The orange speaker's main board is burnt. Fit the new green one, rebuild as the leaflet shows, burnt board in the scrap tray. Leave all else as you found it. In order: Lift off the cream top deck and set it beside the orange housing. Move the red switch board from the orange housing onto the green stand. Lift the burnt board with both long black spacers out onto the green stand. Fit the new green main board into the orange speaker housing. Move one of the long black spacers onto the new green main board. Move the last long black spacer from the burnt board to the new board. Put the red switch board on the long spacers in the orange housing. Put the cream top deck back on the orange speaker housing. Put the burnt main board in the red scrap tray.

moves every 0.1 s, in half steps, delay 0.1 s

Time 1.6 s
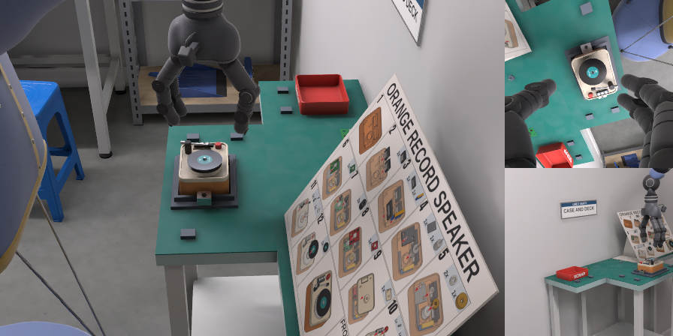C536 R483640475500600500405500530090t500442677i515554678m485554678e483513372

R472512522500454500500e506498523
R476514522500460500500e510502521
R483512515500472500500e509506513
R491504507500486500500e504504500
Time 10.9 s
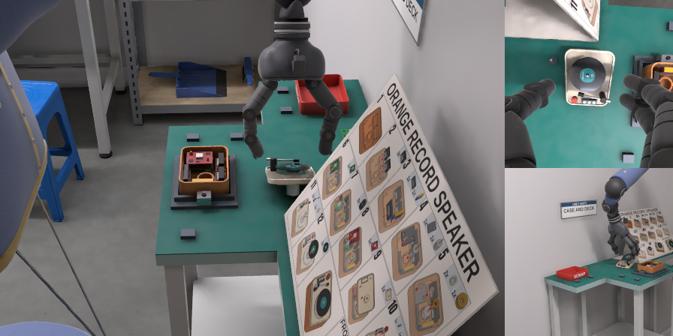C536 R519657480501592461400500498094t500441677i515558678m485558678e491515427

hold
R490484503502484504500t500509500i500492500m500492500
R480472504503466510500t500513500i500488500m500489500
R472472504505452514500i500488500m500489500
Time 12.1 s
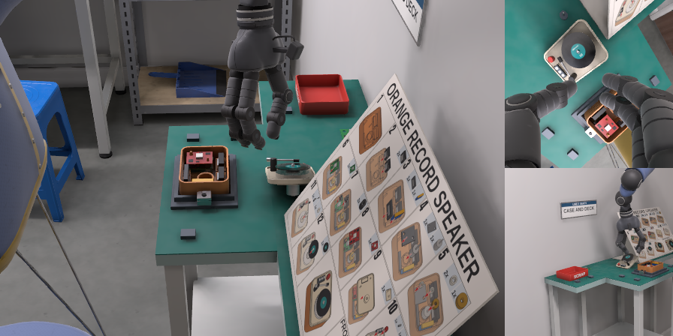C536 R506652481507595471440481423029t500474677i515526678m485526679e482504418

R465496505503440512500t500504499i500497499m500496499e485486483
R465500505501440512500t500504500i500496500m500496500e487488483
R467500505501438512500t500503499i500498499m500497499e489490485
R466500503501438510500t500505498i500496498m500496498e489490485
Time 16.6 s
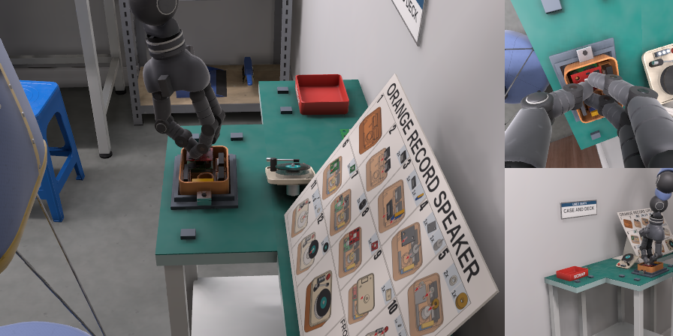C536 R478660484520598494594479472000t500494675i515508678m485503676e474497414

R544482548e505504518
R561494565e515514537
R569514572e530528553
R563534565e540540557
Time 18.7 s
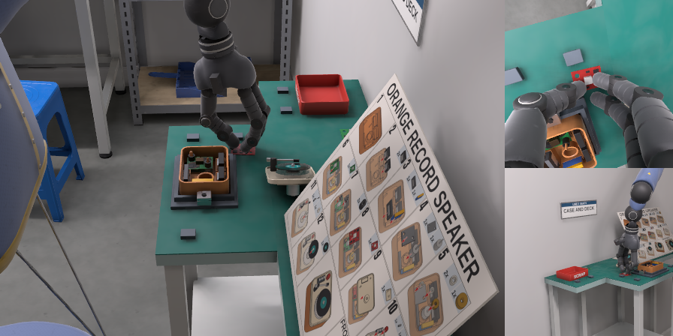C536 R497669503520598494594479472006t500485676i515514678m485513678e484508430

R498476502
R492462495500500502500
R481452482500498504500
R465452465502496506500e477470440
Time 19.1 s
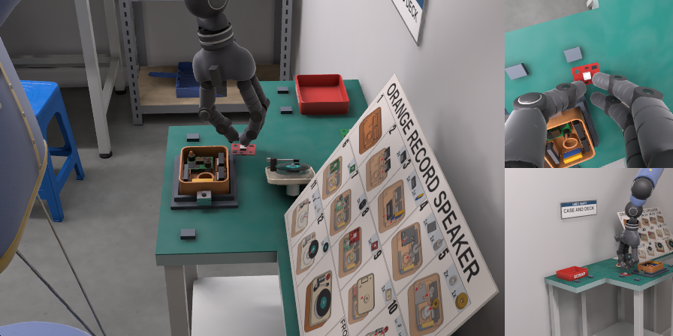C536 R496664502519598494594480473007t500485676i515514678m485513678e482505428

R450458446503494508500e478472420
R441470437503494512500e483480412
R439482437501494512500e491492415
R448494448501494510500e497500432
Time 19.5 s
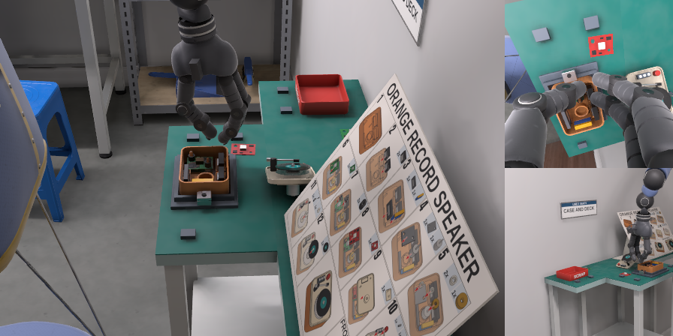C536 R485657491514599497596486476007t500485676i515514678m485513678e477499413

R461502463501496508500
R478504478500498506500
hold
R496500500
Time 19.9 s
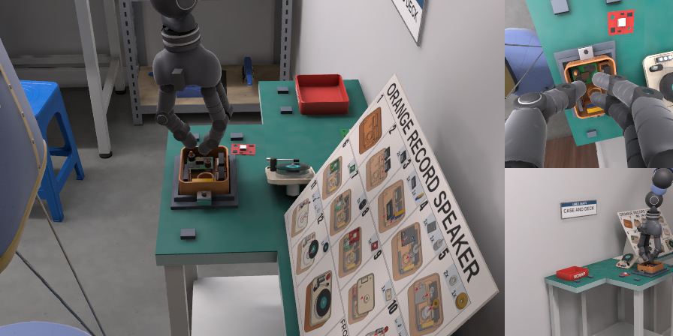C536 R479657483509600499597491479007t500485676i515514678m485513678e476499402

hold
hold
R498514502
R498528502
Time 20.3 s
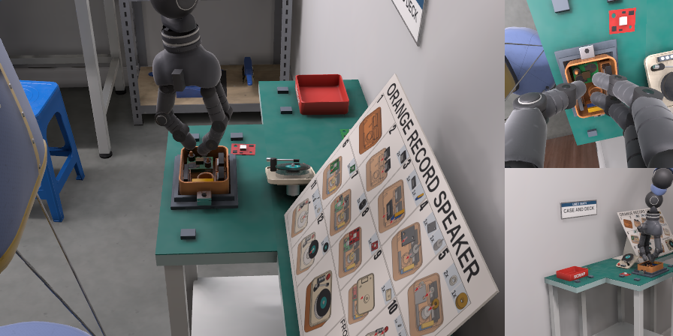C536 R478657483509600498597491478007t500485676i515514678m485514678e477499402

R498534502
R498530502
R498518502
hold
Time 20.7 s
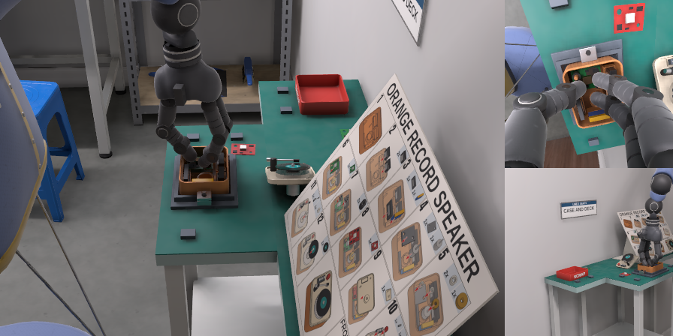C536 R478664483508600498597491478006t500485676i515514678m485513678e481503405

hold
hold
Rt500499501i500499500m500499500
Rt500504501i500495500m500495500
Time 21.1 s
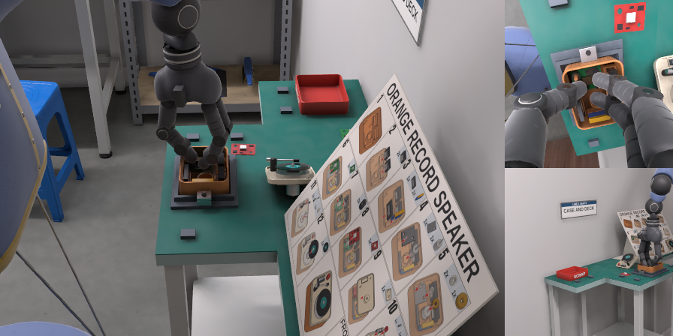C536 R478664483509600498597491478006t500486676i515514678m485513678e482504406

hold
Rt500505500i500495500m500495500
Rt500503498i500499499m500499499
Rt500508497i500496498m500495498
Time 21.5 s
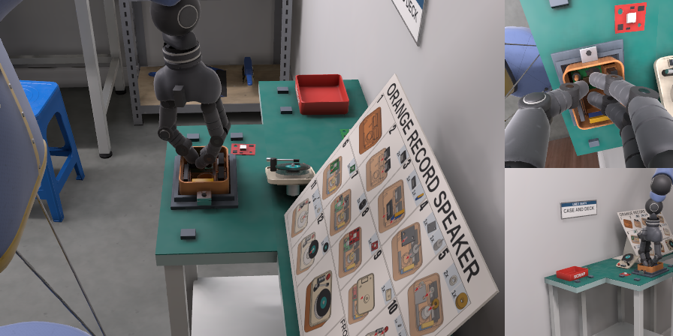C536 R478664483509600498597491479000t500489677i515509678m485508678e482504406

R498496500t500508497i500495498m500495498
Rt500507498
R498496502t500506498i500495499m500496499e496496498
Rt500506497i500494498m500496498
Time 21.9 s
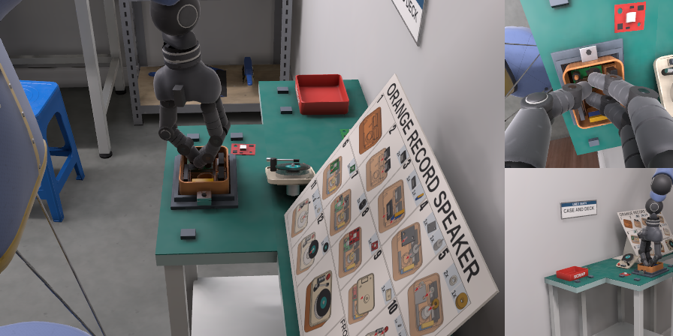C536 R478664483509600498597491478000t500493676i515508677m485506677e482504405

R500494502t500507496m500495498
R498490502
R498480502
R498474502
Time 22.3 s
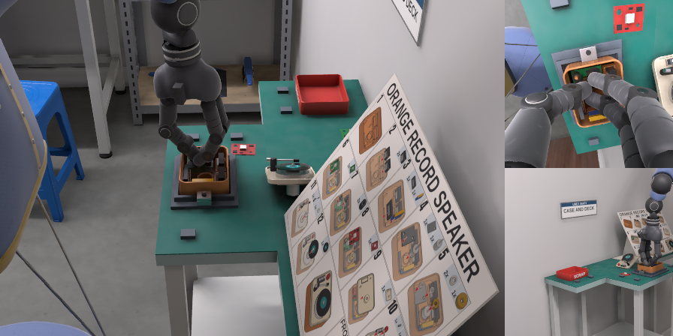C536 R478663483509600498597491479000t500493675i515508678m485505677e480503405

R498472502
R506472504
R519470512500504500500
R542476523500512500500e498498502
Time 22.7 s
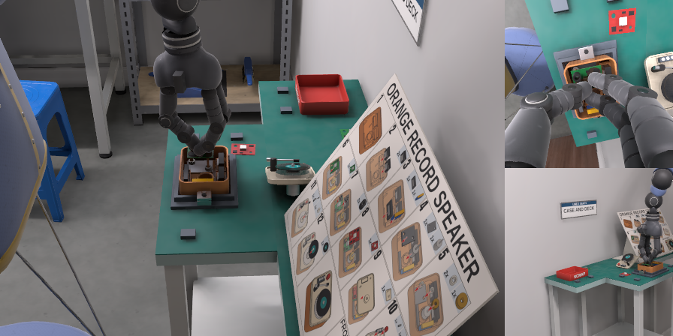C536 R479657484509600498597491478000t500493675i515508678m485505677e478500402

R567488537500520500500e513508519
R585502547500522500500e527522534
R592510549500524500500e535530539
R593516547500526500500t500509496i500492496m500494498e537536543
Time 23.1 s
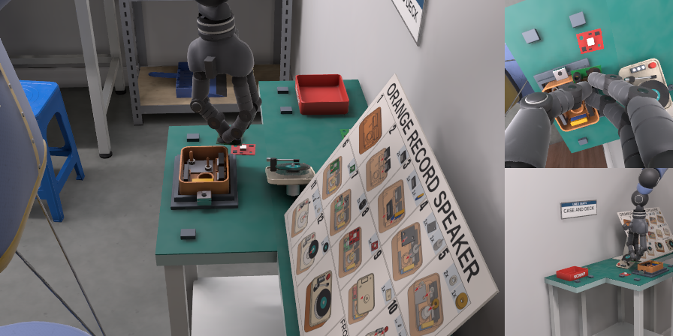C536 R494656491508600497593492465000t500493675i515508678m485505677e479501406

R593520547500526498500t500511495i500490496m500493497e539540545
R589524547500524498500t500513494i500489495m500491496e538542547
R587528547500522498500t500515492i500487494m500490495e538544549
R573528540500520498500t500517491i500485492m500489494
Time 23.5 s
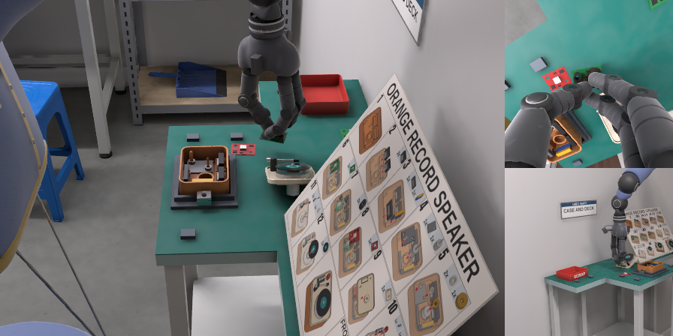C536 R513661501506600495586492449000t500493675i515508678m485504677e487509415

R556526530500516496500i500484492m500488494
R533526519500510496500
R511526509t500515492i500486493m500490495
R500518502t500513493i500487494m500492496
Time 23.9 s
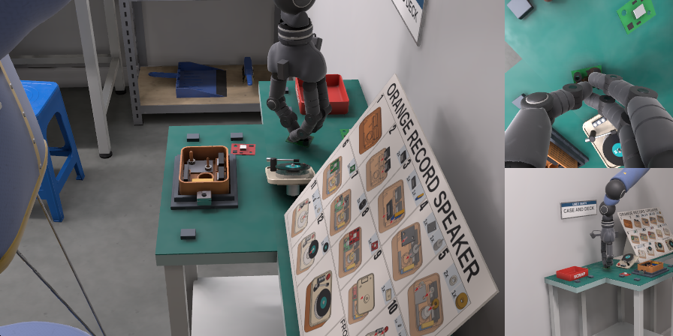C536 R524667506507600494580491441000t500494675i515509678m485503676e493516423

Rt500508496i500492496m500496498
Rt500506497i500493497m500498499
R498498502m500497499
hold
Rt500505498i500494497m500498499
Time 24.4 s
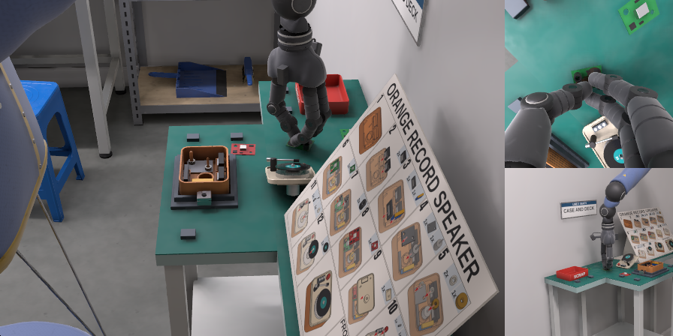C536 R524669506507600495580491441000t500493675i515509678m485505677e494518423

Rt500499499i500499498m500503500
Rt500493501i500504500m500508501
Rt500492501i500506500m500508501
hold
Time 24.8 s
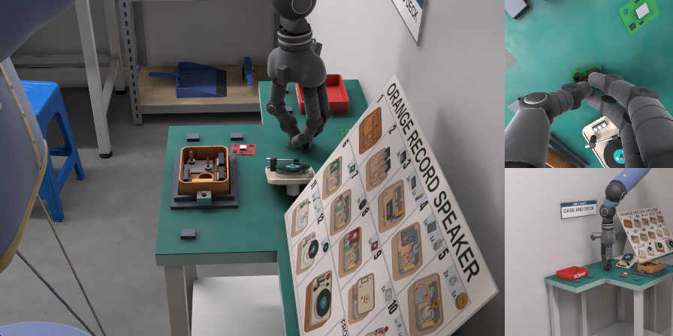C536 R524669506507600495580491441000t500491675i515509677m485508677e494518423

Rm500503501
R498490502
R500478502
R513468507500492500500
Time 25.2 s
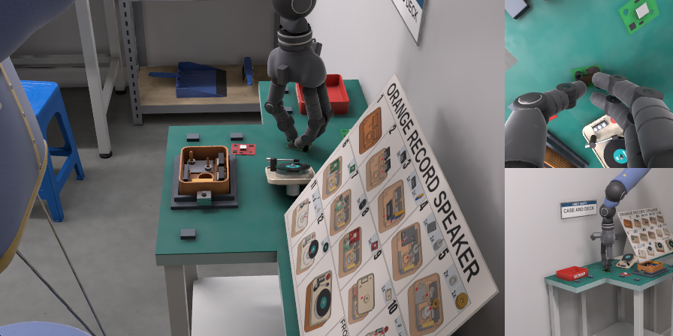C536 R524668506507600495580491441006t500485676i515514678m485514678e494518423

R533468515500484498500
R556474522498474494500
R576480530497466492500e489494543
R584484533497462492500
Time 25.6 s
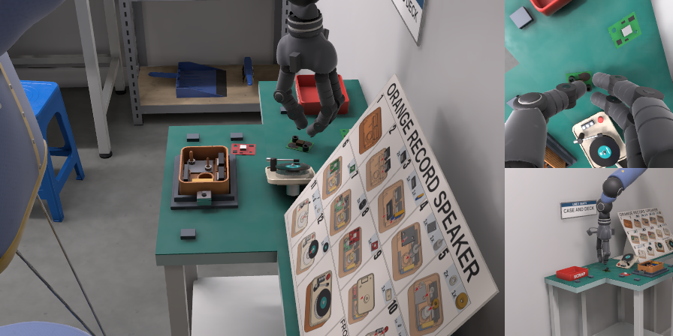C536 R531663508509599495586490450006t500485676i515514678m485514678e491515425

R580488530497462492500
R564494523497470492500
R547500520498478494500
R525502512498488496500
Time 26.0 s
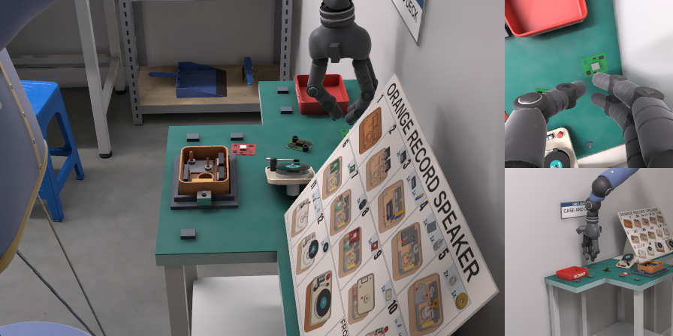C536 R547661514515599496595484473007t500485676i515514678m485514678e490515434

R510500505
R498498502500498498500
hold
hold
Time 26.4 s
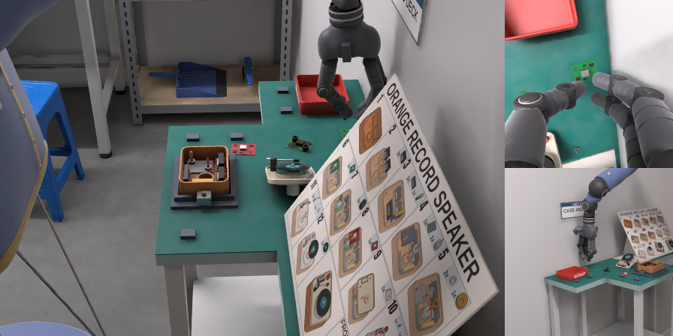C536 R551661515517598496596483479007t500485676i515514678m485514678e490516436

R498510502
R500530502
R500544502
R498544502
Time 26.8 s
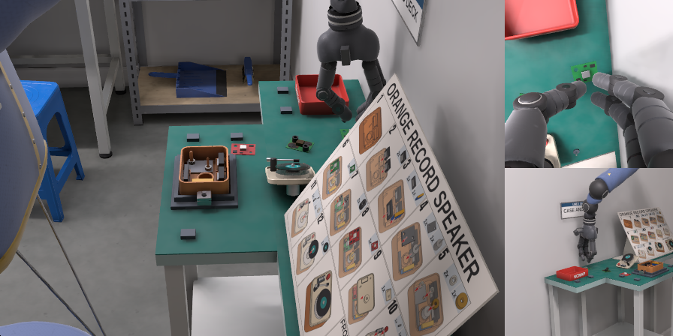C536 R551664515517598496596483479007t500485676i515514678m485514678e491517436

R498528502500500498500
R498512500
R498500500
hold
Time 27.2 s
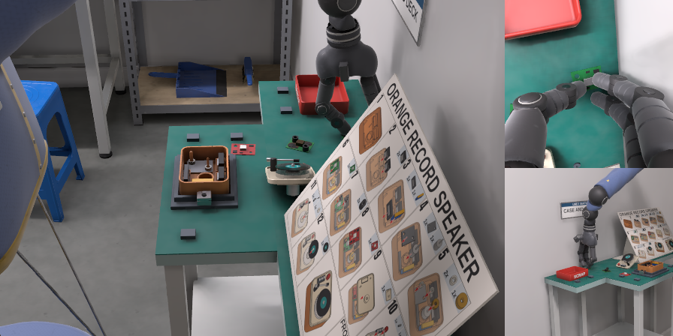C536 R551671515517598496596482479006t500485676i515514678m485514678e494521438

Rm500499500
Rt500504501i500496501m500495500
hold
Rt500505500i500495500m500494500
Rt500501499i500498499m500499499
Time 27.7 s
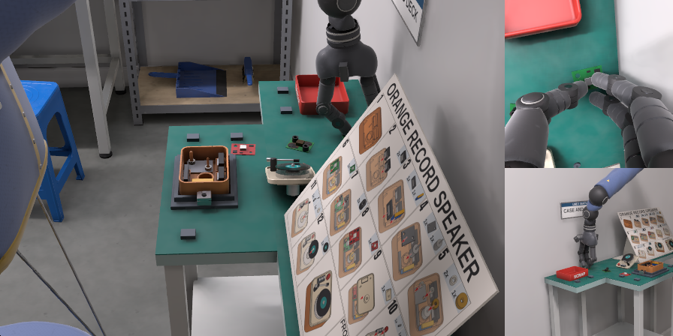C536 R551670515517598496596482479001t500488677i515512679m485510678e494521437

Rt500505497i500496498m500497498
Ri500496498
Rt500506498i500495498m500497499
R498496502
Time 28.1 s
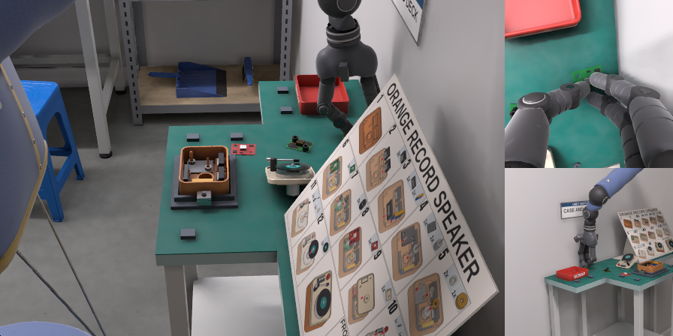C536 R551670515518598496596482479000t500491675i515510678m485507677e494521437

Rt500504499m500497500
R498494502i500495498m500497499
Rt500504498i500495498
Rt500505498m500496498
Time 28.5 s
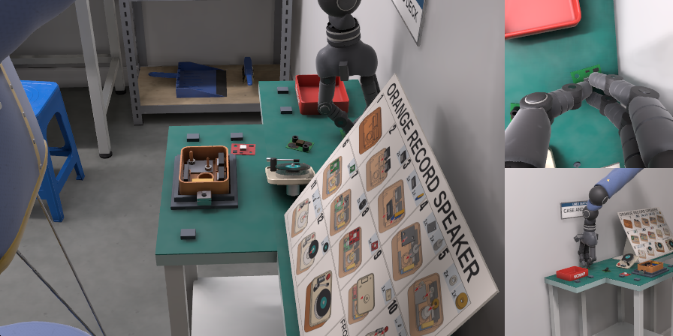C536 R551670515518598496596482479000t500493675i515509677m485506677e494521437

R498488502t500506497i500494498m500496498
R498474502t500507497m500495498
R488462497i500493497
R469460490t500508497i500492497m500494498
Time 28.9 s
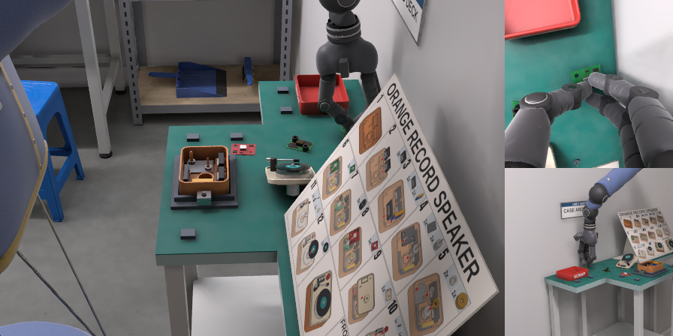C536 R551668515518598496596482479000t500493675i515509678m485505677e493519437

R444462478t500509496
R416466465i500491496m500494497e471456460
R401472458t500510495m500493497e467454455
R393476455t500511494i500490495
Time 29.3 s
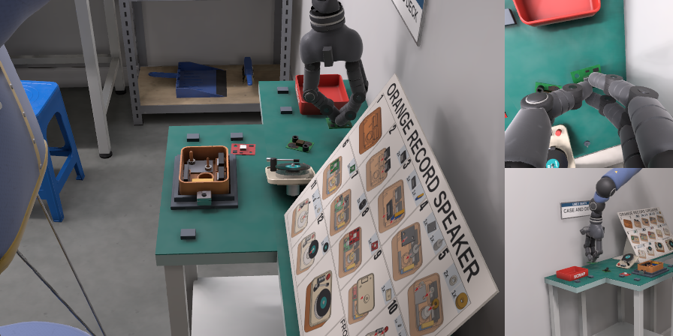C536 R541660511518598496596482479000t500493675i515509678m485505677e487511430

R393482455i500489495m500492496
R393484455t500512494
R391488455i500488495m500491496e473470462
R391490455t500513493i500487494m500491496e471470466
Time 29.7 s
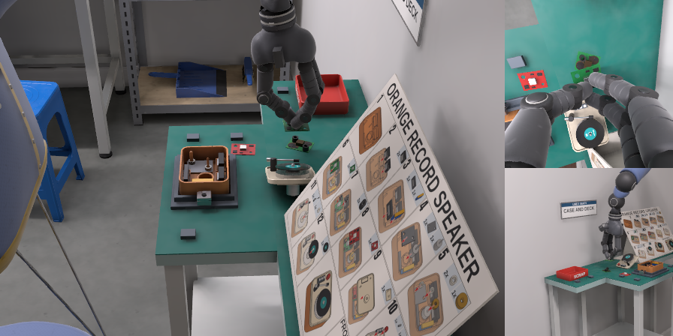C536 R519656501518598497596481479000t500494675i515509678m485504676e481503420

R391492455t500514493e472474468
R391494455t500515492i500486493m500490495e472478468
R395496458i500485493e474480472
R399498460t500516492m500489495e478482478
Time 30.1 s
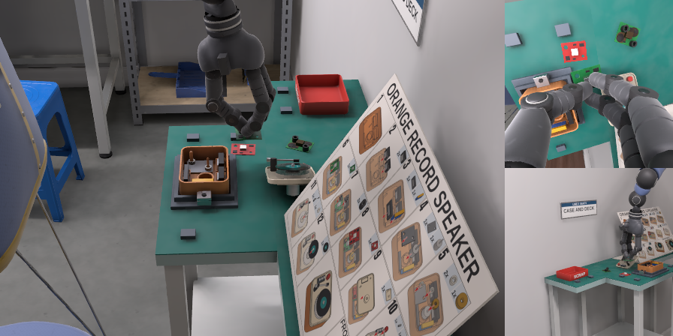C536 R497655492518598497596481479000t500494675i515509678m485504676e473496413

R416502465t500516491m500489494e485488485
R438508477
R465508487i500484492
R486504497
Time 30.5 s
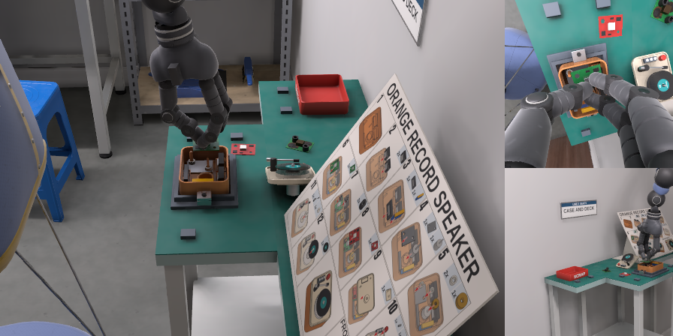C536 R479655484518598497596481479000t500494675i515509678m485504676e469493410

R496500502m500489495
hold
hold
R496500502498502500500
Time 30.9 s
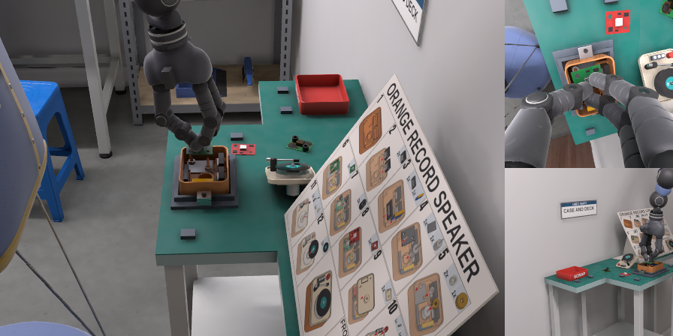C536 R478656484517598497596482479000t500494675i515509678m485504676e469493410

R496504504494506496500
R496510506494508496500
R496514506494506496500
R496518502
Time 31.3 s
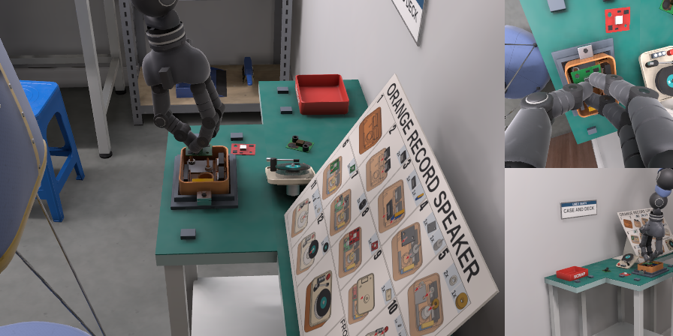C536 R477657484519598493595480476000t500494675i515509678m485504676e469493415

R498520500
R498520500
R498520502
R498516502e509508513
